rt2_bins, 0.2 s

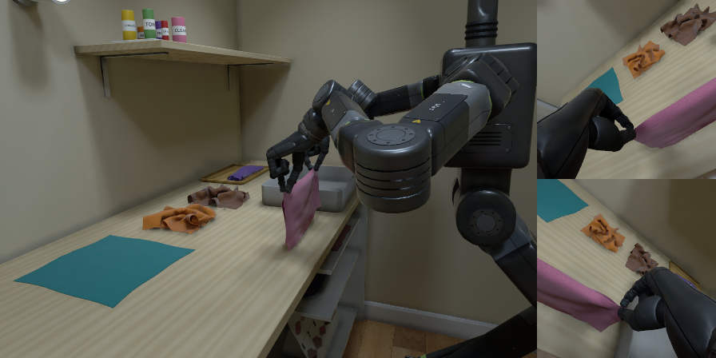R 390 -6 961, 6 3 -100, 100 -1 6, 0, tips 15 42 124, 17 57 125, 7 45 63, -10 43 56, -22 42 51. L 391 232 962, 6 -3 -100, -100 1 -6, 0, tips 15 -41 125, 16 -53 126, 6 -45 63, -10 -43 56, -22 -42 51. Base. Camera 100 1043 1191, 37 -90 -24, -93 -37 -2

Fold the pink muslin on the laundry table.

0 136 128 120 128 128 128 254 128 128 128 128 128 128 128 128 128 128 128 128 128 128 128 136 128 120 128 128 128 255 128 128 128 128 128 128 128 128 128 128 128 128 128 128 128 128 128 128
